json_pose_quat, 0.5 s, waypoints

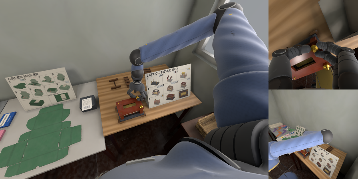R 590 -213 927, -1 0 -100, -57 -82 0, 13, tips 0 -19 158, 15 18 160, -15 16 160. Base. Head -19 48. Camera 131 -32 1582, 63 -22 -75, -33 -94 0
{"arm": {"position": [0.590, -0.213, 0.927], "rotation": [0.000, -0.955, 0.298, 0.005], "gripper": 0.013, "thumb": [0.000, -0.019, 0.158], "index": [0.015, 0.018, 0.160], "middle": [-0.015, 0.016, 0.160]}, "base": [0.000, 0.000, 0.000], "head": [-0.337, 0.836]}

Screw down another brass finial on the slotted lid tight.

{"arm": {"position": [0.592, -0.215, 0.927], "rotation": [-0.002, -0.708, 0.706, 0.002], "gripper": 0.000, "thumb": [0.000, -0.013, 0.156], "index": [0.015, 0.012, 0.157], "middle": [-0.015, 0.011, 0.158]}, "base": [0.000, 0.000, 0.001], "head": [-0.332, 0.832]}
